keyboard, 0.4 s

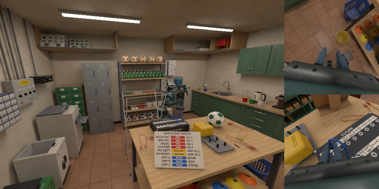R 509 638 1499, -15 63 -76, -98 0 19, 13. L 980 624 2493, 38 90 -20, -46 0 -89, 32. Base. Camera 862, 0 23 97, 100 1 0

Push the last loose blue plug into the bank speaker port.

R> a2 f37 s5 i3 e1 l1 x12
